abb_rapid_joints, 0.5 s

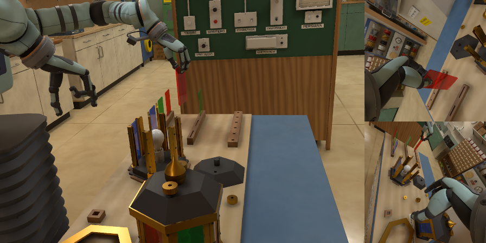R joints 145 92 -146 130 -92 34 -173, 409 -250 289, 0 0 -100, 80 60 0, 40, tips 13 3 104, 13 75 105, 5 37 62. L joints 86 54 -72 94 81 -72 54, 600 138 264, 14 17 -97, -88 47 -5, 0, tips 13 -34 104, 17 -44 105, 4 -44 105. Torso joints 289. Base. Camera 665 -912 491, -6 93 -35, 100 4 -8
T_ROB_R: MoveAbsJ [145.4,92.4,-146.2,129.6,-91.9,33.6,-172.6], vmax, fine, tool0;
T_ROB_R: g_MoveTo 40.2;
T_ROB_R: Set_thumb [12.6,3.2,104.3];
T_ROB_R: Set_index [13.0,75.3,105.3];
T_ROB_R: Set_middle [5.2,36.7,62.0];
T_ROB_L: MoveAbsJ [85.7,54.3,-71.7,94.1,80.7,-71.8,54.5], vmax, fine, tool0;
T_ROB_L: g_MoveTo 0.0;
T_ROB_L: Set_thumb [12.6,-33.5,104.5];
T_ROB_L: Set_index [16.5,-44.2,105.0];
T_ROB_L: Set_middle [3.9,-44.1,105.5];
Set_torso [288.7];
Set_base [0.0,0.0,0.0];

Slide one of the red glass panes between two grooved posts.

T_ROB_R: g_MoveTo 40.4;
T_ROB_R: Set_thumb [12.5,3.1,105.0];
T_ROB_R: Set_index [13.0,75.1,105.3];
T_ROB_R: Set_middle [5.2,36.7,62.1];
T_ROB_L: MoveAbsJ [86.9,54.5,-67.1,95.1,92.8,-67.4,31.4], vmax, fine, tool0;
T_ROB_L: Set_thumb [13.8,-46.6,98.7];
T_ROB_L: Set_index [16.6,-36.0,101.4];
T_ROB_L: Set_middle [4.1,-39.0,102.9];
